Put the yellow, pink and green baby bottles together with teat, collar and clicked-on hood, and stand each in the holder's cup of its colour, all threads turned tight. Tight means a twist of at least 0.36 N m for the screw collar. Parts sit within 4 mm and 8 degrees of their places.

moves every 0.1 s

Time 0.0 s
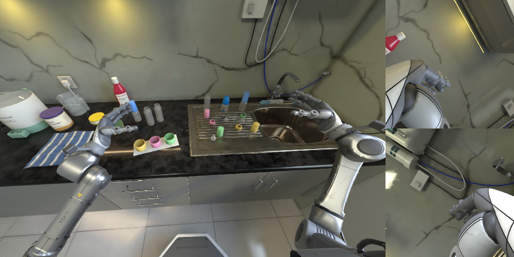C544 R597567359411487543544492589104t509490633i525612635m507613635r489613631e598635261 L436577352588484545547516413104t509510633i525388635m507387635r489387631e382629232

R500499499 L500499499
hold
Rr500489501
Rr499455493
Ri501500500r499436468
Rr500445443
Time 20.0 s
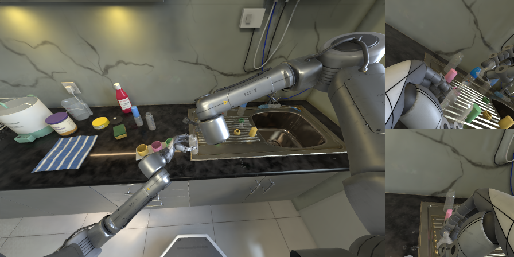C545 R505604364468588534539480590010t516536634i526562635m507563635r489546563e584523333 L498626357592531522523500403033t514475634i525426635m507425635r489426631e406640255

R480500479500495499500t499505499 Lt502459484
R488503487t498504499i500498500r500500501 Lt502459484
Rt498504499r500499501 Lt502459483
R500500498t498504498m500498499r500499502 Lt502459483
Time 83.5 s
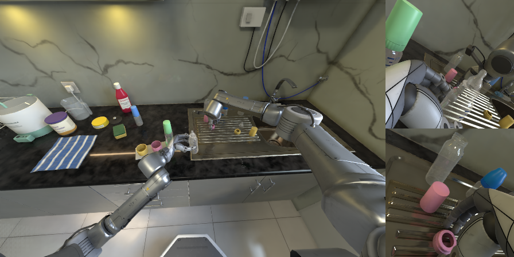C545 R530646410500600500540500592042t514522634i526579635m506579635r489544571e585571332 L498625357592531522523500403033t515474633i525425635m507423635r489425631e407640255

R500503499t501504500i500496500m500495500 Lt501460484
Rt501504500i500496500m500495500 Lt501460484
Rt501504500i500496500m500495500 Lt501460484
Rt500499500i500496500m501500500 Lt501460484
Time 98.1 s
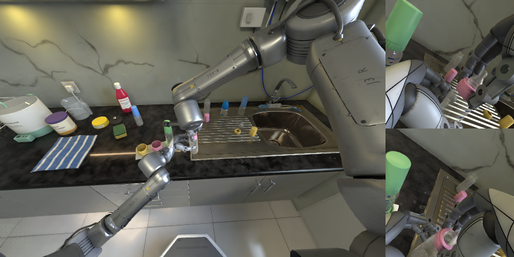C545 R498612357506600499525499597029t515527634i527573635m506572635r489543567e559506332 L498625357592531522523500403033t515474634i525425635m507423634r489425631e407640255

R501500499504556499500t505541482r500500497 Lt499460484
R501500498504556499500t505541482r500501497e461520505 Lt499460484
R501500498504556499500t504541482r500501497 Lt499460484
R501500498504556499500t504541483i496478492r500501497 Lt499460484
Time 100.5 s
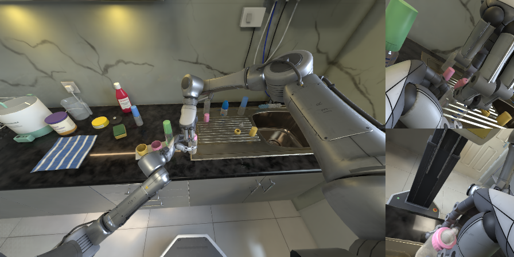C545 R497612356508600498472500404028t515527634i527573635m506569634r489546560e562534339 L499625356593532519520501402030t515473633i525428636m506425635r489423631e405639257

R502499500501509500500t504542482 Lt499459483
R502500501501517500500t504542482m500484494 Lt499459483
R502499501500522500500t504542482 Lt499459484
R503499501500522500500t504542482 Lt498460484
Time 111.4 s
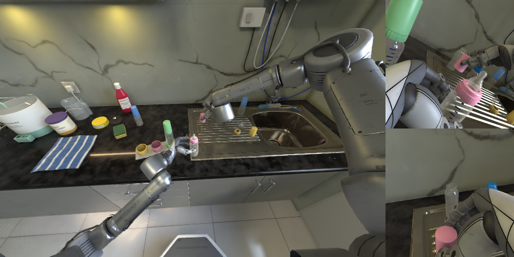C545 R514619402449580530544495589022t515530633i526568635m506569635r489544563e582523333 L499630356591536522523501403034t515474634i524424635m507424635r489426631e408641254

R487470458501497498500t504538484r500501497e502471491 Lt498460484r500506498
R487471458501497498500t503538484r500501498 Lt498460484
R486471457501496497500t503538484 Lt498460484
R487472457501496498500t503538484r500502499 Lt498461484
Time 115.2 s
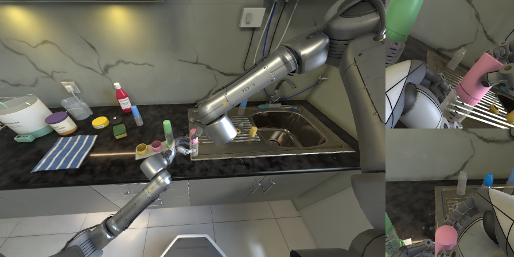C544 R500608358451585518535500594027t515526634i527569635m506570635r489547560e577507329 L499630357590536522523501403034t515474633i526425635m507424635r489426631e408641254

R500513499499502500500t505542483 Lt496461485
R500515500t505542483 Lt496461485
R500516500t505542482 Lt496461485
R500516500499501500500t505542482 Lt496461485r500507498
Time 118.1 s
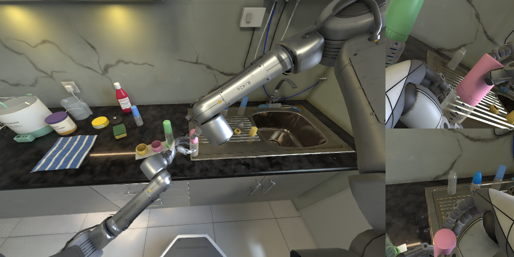C545 R502606357454586524547501588042t514520633i527577635m506578635r489546563e575507330 L499630356591536522523501403036t514475634i525424635m507423635r489424631e408640254

R511473508t499492500i499512500m501512500r500499506 Lt502474493i498515497m500508498r500504499
R514474518501501501500t499492500i499511500m501511500r500499506 Lt502476494i498513497
R517481529501503502500i499508500r500499505e520490488 Lt501478495i499512497m500507498
R517491539501503502500r500498504e517498493 L495497498t501481495i499510497m499506498r500502500
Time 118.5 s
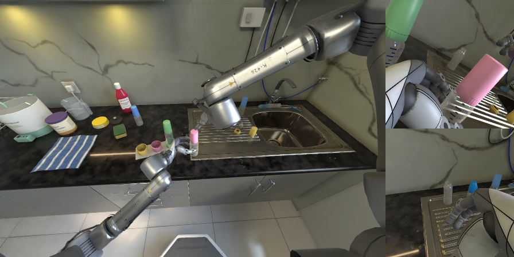C544 R507596367453584526549501587063t512511633i525590635m507591635r489544570e583500324 L498630357590536522523501403036t514475634i525424635m507423635r489425631e408640254

R516499546501503502500e513507499 L487491495t501483496i499509498m499505499
R516505548502504502500e509514504 L477483489500498500500t500485497i499508499
R515509548502504502500e505518507 L467479482500496501500t500485497
R514511547502504502500e501520509 L459479480501494500500t500485497i499509498
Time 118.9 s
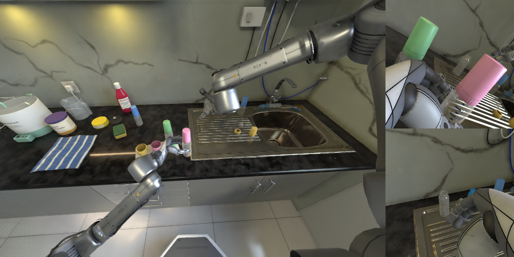C545 R513598385452583529552501585064t512511633i525591635m507591635r489543571e587504324 L489625352589537525526501404037t514476634i525423636m506423636r489425631e401638249

R514513547502504502500e498521511 L453482484501493500500t500486497i499508498m500504499
R513514548503503502500e495522512 L450487494501493500500t499487497i500507498
R513515549503503502500e493524512 L449491506501493500500t499488498
R513515549502504502500e491525512 L451492517501493500500t499487498
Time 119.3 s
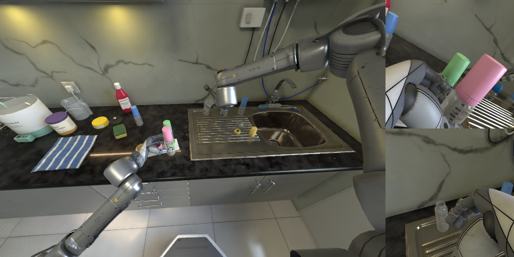C544 R520605409451581533557500582064t512511633i525591635m507591635r489543571e586513329 L466619352586537535537502407037t514477634i525424635m506423636r489425631e389634240

R513514548502504503500e489526512 L453490524501492500500t499485497
R513512548502504503500 L459489526501493500500t499484497i499507499
R513511548502504502500 L466490523500495500500t499484497
R513510547503504502500 L475495517500496501500t499485497
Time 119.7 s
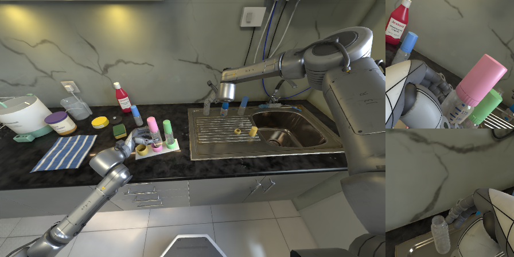C545 R525610430451579537561501579064t512511633i525591635m507591635r489543571e581522333 L450615362583537542545503411037t514476635i525423636m506423636r489425631e381628243

R512511544 L485502510t499486497
R509511536502502501500 L493505504t499487497
R505511526 L498503500t498488498i499506499
R502509515 Lt498488498
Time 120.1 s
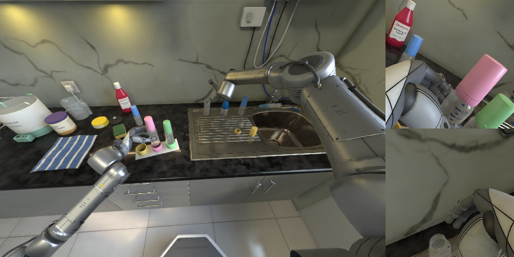C545 R528615444451577539562500578064t512511633i525591635m507591635r489543571e576535337 L446617364582537544546503411037t514477635i525423636m506423636r489425631e380627243

Lt498488498m500503499
Lt498488497i500506499
Lt498488497
Lt498488497
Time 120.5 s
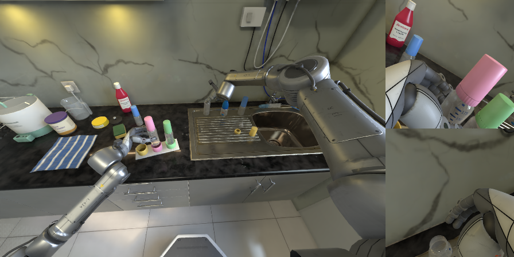C545 R528615445450577540563500578064t512511633i525591635m507591635r489543571e575537337 L447617364582537544546503411038t514477634i525423636m506423636r489425631e380627243

Lt498487497
R500501499t501504500i500498500m500499500 Lt498483496i499508498m500505498
R497509501t501507500i500494500m500495500 L500502500t498482496i499509498
R494518502t502510500i500491500m500492500 L500506500499500500500t498482496
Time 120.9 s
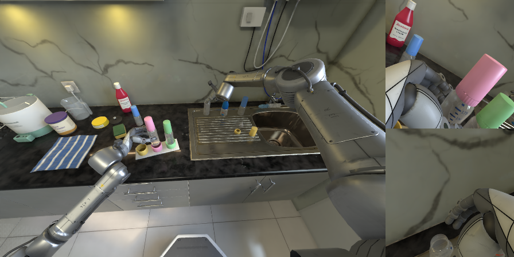C545 R528617446450577540563500578060t513514633i525589635m507590635r489543571e573539338 L446617364582537544546503411037t514476634i525424636m506423635r489425631e380627244

R493522503t502511500i500489500m500489500 L500511500t498481496i499509498r500503499
R494519503t502510500i500489500m500489500 L501514500t498481496
R496513501t500503500i500498500m500499500 L501516499t498481496
R498507499501501501500t501515497i499493498m500493498r500501498 L501515498t498482496m500505499r500502500
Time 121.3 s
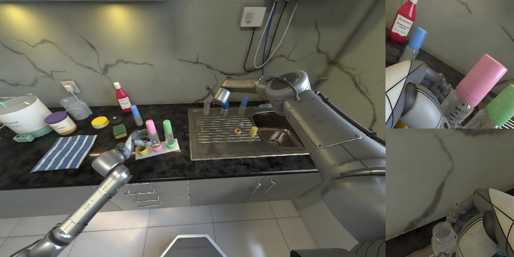C545 R525625448450577540563500578040t514523634i526579635m507580635r489543571e569546339 L447624364582537543546502411036t514476634i525424636m506423635r489425631e382629242

R499505498t503531490i498486496m499487495r500500497 L501512498t497483496
Rt504540485i498479494m499481493r500500497 L500510500t497483496
R500503498499500500500t504538486i498479495m499483494r500500497 L501506500t497484496i499508498
R500504498t504538486i497477494m500481494r500500497 L501504500t497485496m500504499
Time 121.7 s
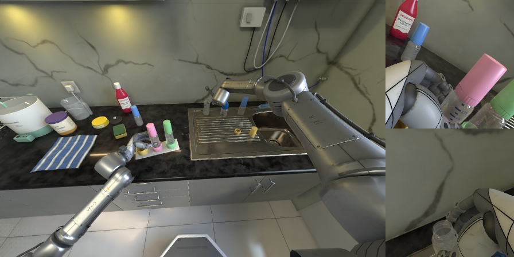C544 R525625448450577541563500578035t515527633i526578635m506578634r489544567e568547339 L447628365582537543546502411037t514476634i525424635m506423635r488425631e384630241

Rt503536486i497478494m500482494r500500497 Lt497485497
Rt503533488i497480495m500484495r500500497 Lt497484497
Rt502529491i498484497m500486496r500501497 Lt497482496i499509498m500505499r500503499
Rt502526492i498485497m499488496r500501497 Lt497482495
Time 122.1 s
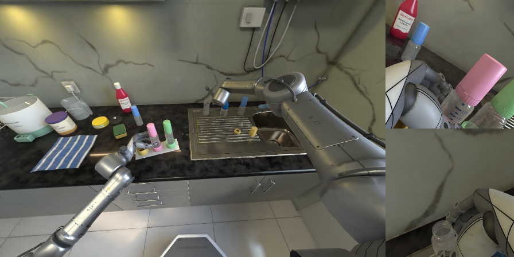C544 R525625448450577541563500578035t515526633i527578635m507578635r489544563e568548339 L446628365582537543546502411037t514476634i525424635m507423636r488425631e384630241

R500502497t501522494i498487497m499490497 Lt497486497i500507499m500504499r500502500
R501496491t501519495i497488497m499491497r500501498 L500500500500501500500t499495500i500502500m500501500r500501500
R501488482499499500500t501518496m500491498 L500500500500502500500t500501500i500499500m500499500r500499500
R499482467499497499500t501518496i498489498m500492498r500501499 L500500499500503500500
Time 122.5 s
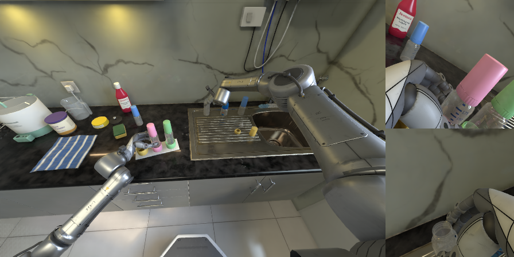C545 R525623445450577540563500578036t514525634i526578635m506577635r489545561e570543338 L446628365583537542545502411039t514478635i526423636m507422636r489425631e383629241

R499481453499496498500t501520495i499488498r500502499 L500500498500503500500t500500499i500499500m500499500r500498500
R498485445499495498500t501522494m500491497e522460490 L501499499500503500500t500500499i500499500m500499500r500498500
R497490443498494498500t501522494e523469489 L501499499500503500500t500502500i500497500m500497500r500497500
R495494442497493498500t501522494i498488497 L500499500500503500500t499506500i499493499m500493499r500492500
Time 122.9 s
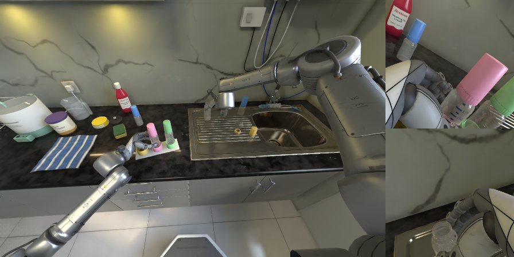C545 R523617422449579535556499583036t514525634i526578635m507577635r489547560e581526334 L447628365585537538540502408044t514480634i526420636m507420636r488422631e379627242

R493496442497493498500t501521494 L499498499500503500500t499509500i499491499m500491499r500489500
R492497442498493498500t501521494 L495495495t498510500i500490500m500490500r500487500
R491498443498493498500t501521494e513488492 L489492490i500492500m500492500r500490500
R490499443498493498500t501521494e510488493 L483489481
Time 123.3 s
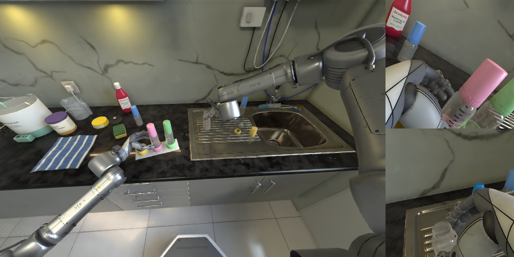C545 R519617398448581529548500588036t514525634i526578635m507577635r489547560e589520330 L443626362585537536538502408065t512490634i525409635m507408635r488408631e374623241

R490499442498493497500t501522494 L482487472500501499500i500498500
R491499442498493497500t501522494 L491487465501502499500e480480473
R491499443498493498500t501522494 L502487463501503499500e487486474
R492499446498494498500t501522494 L516490465500503499500
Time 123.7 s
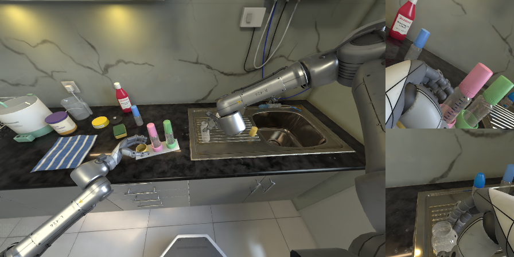C544 R516616377449583523541500591036t514525634i526578635m507577635r489547560e593517328 L440622350587536535536502407067t512491634i525408635m507407635r488407631e368616230

R493500449499495498500t501522494 L528492468500503499500
R492502461t501522494e493501504 L539495476500504498500
R491503473t501522494 L547496485500504498500
R494502486499499500500t501518496i498489498m500493498 L550498496500504499500
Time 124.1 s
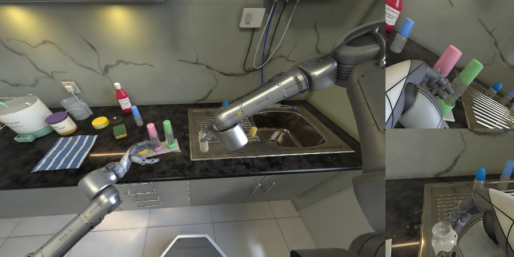C544 R512617361450584520537500593036t514525634i526578635m507577635r489547560e591518329 L455620340589534531532501405067t512491634i525408635m507407635r488407631e375623226

R498501495t500514497i499491498m500494498 L551499505500504499500
Rt500514497 L551500512500504498500
Rt500515496 L550501516500504498500e533522537
Rt500516496 L547502521500503499500e532518540
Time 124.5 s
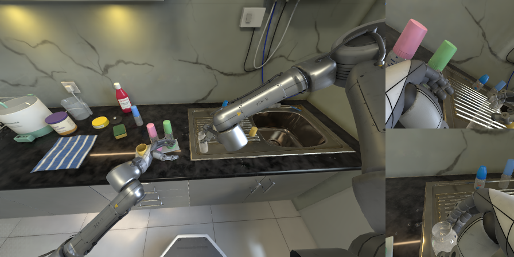C545 R511618360449584519536500593037t514525634i526578635m507577635r489547560e590518329 L476620344591532526527500404067t512491634i525408635m507407635r488407631e389634238

Rt500516496 L544504524500503499500
Rt500517496i498490498 L540506525500503499500
Rt500518496m500493498 L536508523500502499500
Rt500518496 L527509518
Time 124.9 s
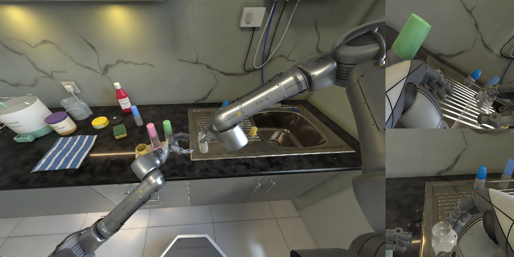C545 R511618360449584519536500593036t514525634i525578635m507577635r489547560e590518329 L495623355593531522523500403067t512491634i525408635m507407635r488407631e403639252

Rt500518496 L519509511500500500500
Rt500518496 L509505505
Rt500518496
Rt500518496
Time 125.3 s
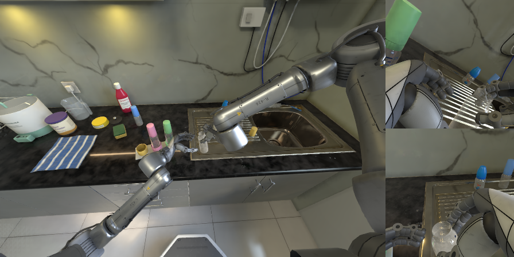C545 R511618360449584519536500593036t514525634i525578635m507577635r489547560e590518329 L498625357593531522523500403067t512491634i525408635m507407635r488407631e408641255

Rt500517496
Rt500517496
Rt500517496m500494498
Rt500517496 L499500499
Rt500517496
Rt500517496
Rt500517496
Rt500517496
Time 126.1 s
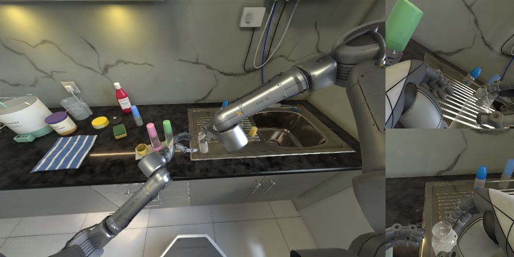C545 R511618360449584519536500593036t514525634i525578635m507577635r489547560e590518329 L498625357593531522523500403067t512491634i525408635m507407635r488407631e408640254

Rt500517496
R495500497502500502500t500517496 Lt501496500i500504500m500503500r500503500
R485501493505500506500t500517496 L500499498t501495500i500506500m500505500r500505500
R479501491506500509500t500517496 Lt501495500
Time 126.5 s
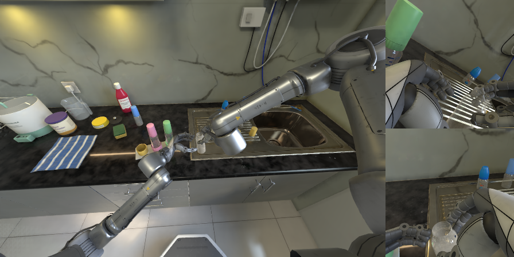C545 R507618358445580523536498593036t514525634i525578635m507577635r489547560e590521330 L498625357593531522523500403060t512487634i525412635m507410635r488410631e408641254

R479500492506500510500t500518496m501493498 Lt501496500i500505500m500505500r500505500
R484500493505500508500t500520495i499489498 Lt501496500i500505500m500505500r500505500
R490501495504500506500t500521494i499488497m500492497 Lt501496500i500505500m500505500r500505500
R494500497t500521494 Lt501496500i500505500m500505500r500505500
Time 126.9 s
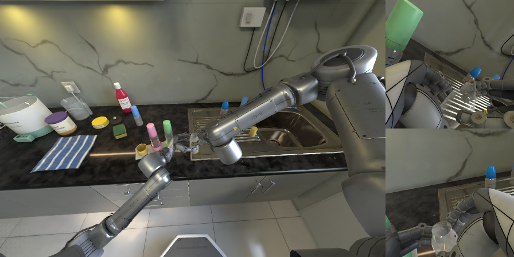C545 R501618357438573527536496593036t514525634i526578635m507577635r489547560e588530333 L498625357593531522523500403051t513483634i525417635m507416635r488415631e408641254

R497500498501500502500t499517496i498490498m500494498 Lt501496500i500505500m500505500r500505500
R498499498t499516496 Lt501496500i500505500m500505500r500505500
Rt499517496 Lt501496500i500499500m500505500r500505500
R500499499t499517496 Lt501496500i500498500m500499500r500505500
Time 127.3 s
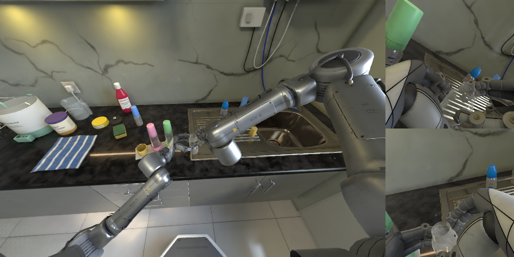C545 R500618356436572528536496593036t514525634i525578635m507577635r489547560e588531333 L498625357593531522523500403042t514479634i525421635m507421635r489421631e408641254

Rt499517496 Lt500501500i500501500m500501500r500505500
Rt499517496 Lt501485497i499511498m500505498r500503499
Rt499517496 Lt503469491i498520496m499510497r500505499
Rt499513498i499492499m500495499 L500498499500501500500t505458484i498524493m499513496r500507498
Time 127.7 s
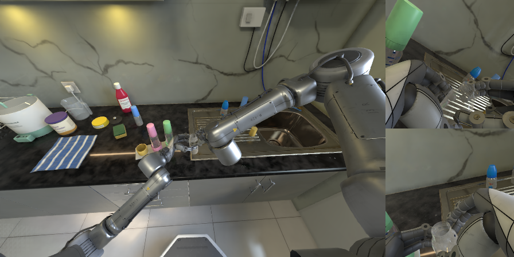C545 R500618356436572528536496593036t514525634i525577635m507577635r489547560e588531333 L498625357593531522523500403037t514476634i525424635m506422635r488423631e408641254

Rt500504500i500498500m500498500 Lt504460484
R500499499t500499500i500501500m500501500 Lt504460484i498523492m500514496r500507498
R500498499t500498500 Lt504461485i498523493r500507498
Rt500498500i500502500m500502500 Lt504461485
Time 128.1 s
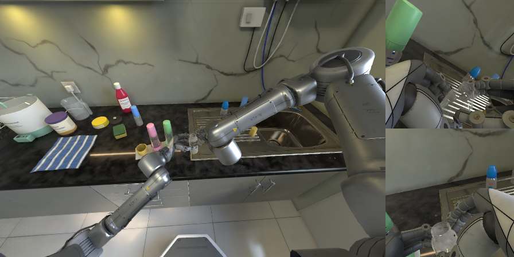C545 R500618356436572528536496593038t514524634i525578636m507578635r489547560e588531333 L498625357593531521522500403033t515474633i525425635m506424635r488425631e408640255

R500498499t500498500i500502500 Lt504461484
R501498499t499496500i500504500m500504500 Lt504461484
R508497500t499494500i500505500m500505500r500498503e504495497 Lt503460484
R516498502501500499500r500497507 Lt503460484
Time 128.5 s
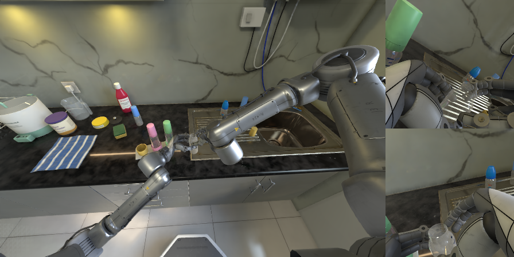C545 R503617357437572528536496593047t513520634i525583636m507583635r489546561e589530332 L498625357593531521522500403033t515474633i525425635m507424635r488425631e408640255

R526503506r500497507e531507488 Lt503461484
R534510511500501498500r500498507e561542475 Lt503460484
R541516516500501497500t500499500r500499505e573561464 L501500499t503460484
R546519520501501496500e563555459 Lt503460484
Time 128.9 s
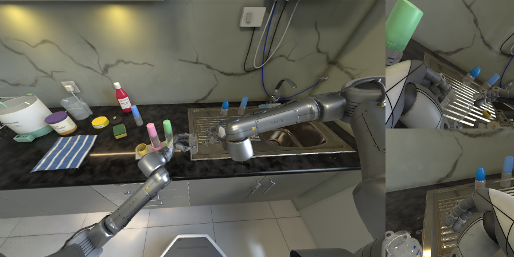C545 R517622362440575529537495593050t513518634i525584636m507584635r489543570e609543323 L498625357593531521522500403033t515474633i525425635m507424635r488425631e407640255

R545518523501501496500e545533465 Lt503460484
R543517524501502495500e529516474 Lt503461484
R541514527501502495500e519503482 Lt503461484
R540513528501501495500 Lt503460484
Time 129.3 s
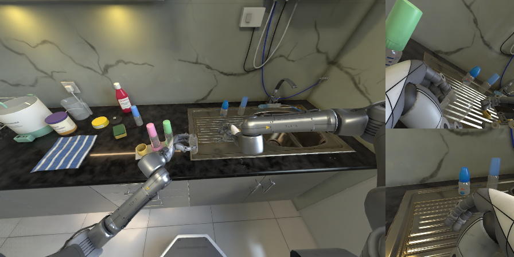C544 R533629372445578530538491592051t513517634i525584636m507584635r489543571e624551311 L498625357593531521522500403033t515474633i525425635m507424635r488425631e407640255

R540509531501501495500 Lt503461484
R541505532501502495500 Lt503461484
R540502532501502495500 Lt502461484
R540500532500502495500e500487500 Lt502461484
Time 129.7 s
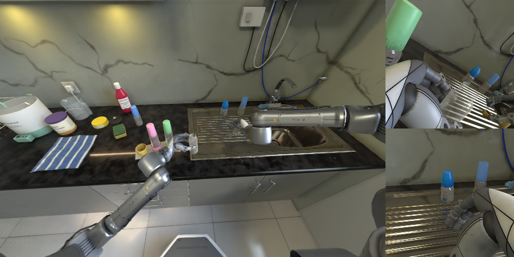C545 R551632385451581532539488591051t513517634i525584636m507584635r489543571e627548308 L498625357593531521522500403033t515474633i525425635m507424635r488425631e407640255

R539499532500502495500 Lt502461484
R540497532501502494500 L499499499t502461484r501506499
R540497532501501494500 Lt502461484
R540497531500501495500 Lt502461484
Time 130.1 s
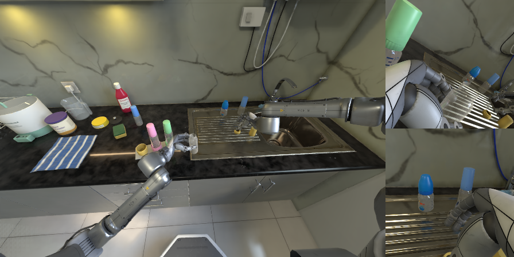C545 R570632401459585533540484590051t513517634i525584636m507584635r489543571e627543308 L498625357593531521522500403033t515474633i525425635m507424635r489425631e407640255

R537499529500501496500 Lt502461484
R534501526501502497500e490496510 Lt502461484
R525504520501501498500 Lt502461484
R515505513 Lt502461484
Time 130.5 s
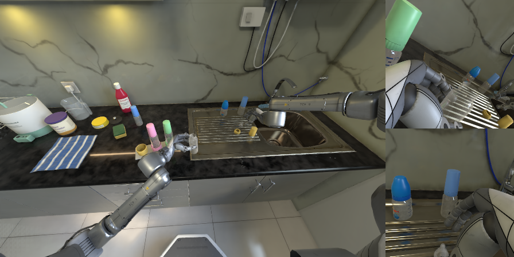C545 R583634411462586533540483590051t513517634i525584636m507584635r489543571e623541311 L498625357593531521522500403033t515474633i525425635m507424635r489425631e407640255

R506504506 Lt502461484
Lt502461484
R499499498 Lt502461484
R499498498 Lt502461484
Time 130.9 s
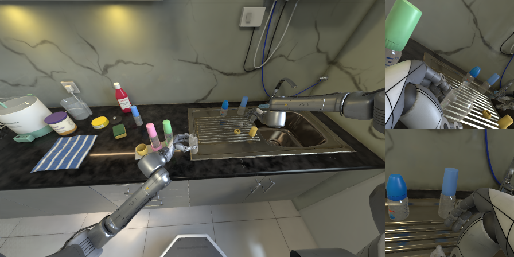C545 R585635412462586533540483590051t513517634i525584636m507584635r489543571e623542312 L498625357593531521522500403033t515474633i525425635m507424635r489425631e407640255

Lt502461484
Lt502461484
R498499499 Lt501461484
R497498499 Lt501461484
Lt501461484
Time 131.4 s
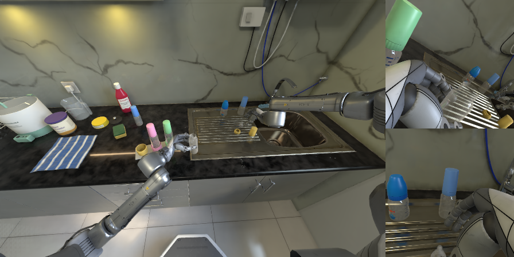C545 R584635413462586534540483590051t513517634i525584636m507584635r489543571e623542312 L498625357593531521522500403033t515474633i525425635m507424635r489425631e407640255

Lt501461484
Lt501461484
Lt501461484
R498504499t501503500i500496500m500497501 Lt501461484
R497512501t501507501i500493500m500494501 Lt501461484
R496518502t502510500i500490500m500491500e496521505 Lt501461484
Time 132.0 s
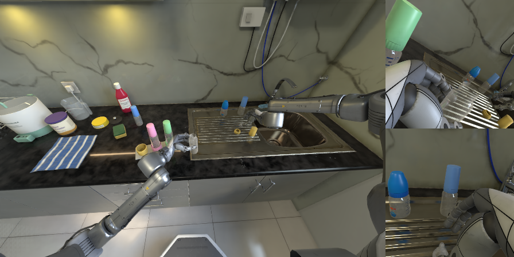C545 R583638413462586533540483590042t514521634i525579636m507580636r489543571e622544313 L498625357593531521522500403033t515474633i525425635m507424635r489425631e407640255

R496518502t502511500i500489500m500489500e497522503 Lt501461484
R496516501t502511500i500489500m500489500e496519503 Lt501461484
R497513501500501500500t502510500i500489500m500489500e494514505 Lt501461484e500499502
R497510500t502510500i500494500e495512504 Lt501461484
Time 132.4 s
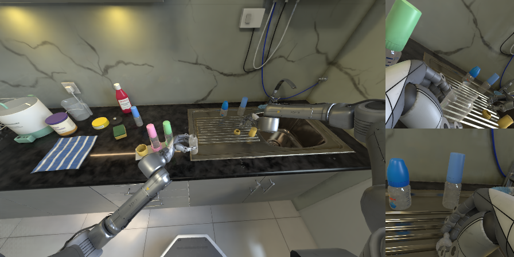C545 R582646414462587533541483590016t516534634i525566636m507567636r489543571e621551314 L498626357593531521522500403033t515474633i525425635m507424635r489425631e407640254

R497506500t501503500i500494500m500494500e498510501 Lt501461484
R498501500t500499500i500497500m500498500e499507500 Lt501461484
R499502499t500503499i500496499m499497499e499507500 Lt501461484
Rt500506498m499497498r500500497e499506500 Lt501461484
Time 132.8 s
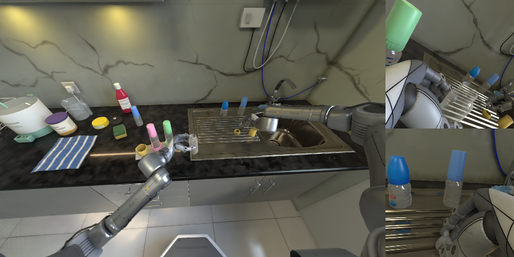C544 R582647415463586534541483590012t516535634i526563636m507564635r489543571e621555314 L498625357593531521522500403033t515474633i525425635m507424635r489425631e407640255

Lt501461484
Ri499498499m500498499r500500497 Lt501461484
Rr500500497 Lt501461484
Rr500500497 Lt500461484
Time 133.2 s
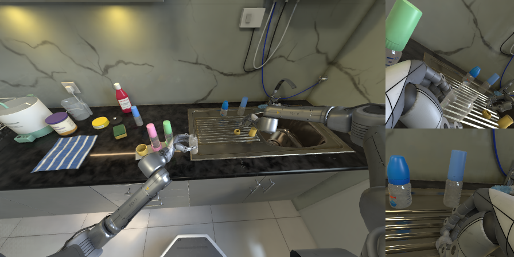C544 R582647415463586534541483590012t516536634i526563635m507564635r489543567e621555313 L498626357593531521522500403033t515474633i525425635m507424635r489425631e407640255

R496497497 Lt500461484
R490489493t500505499r500501498 Lt500461484m500512496
R480481486499499499500t500504499m500499500 Lt500461484
R470477478t500503499m500500501r500502499 Lt500461484
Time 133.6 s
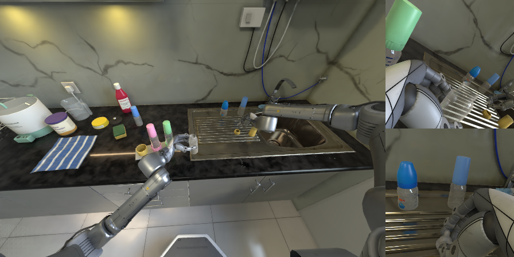C545 R576642411463587533540483590011t516536634i526564636m507564635r489544564e622553312 L498626357593531521522500403033t515474633i525425635m507424635r489425631e407640254

R462476473499499499500t500503499m500499500 Lt500461485
R458477470498499499500t500504499 Lt500461485m499512497
R456478470498499498500t500506499i499496499m500498499 Lt500461485
R456477470498499498500t500506499e493488507 Lt500461484
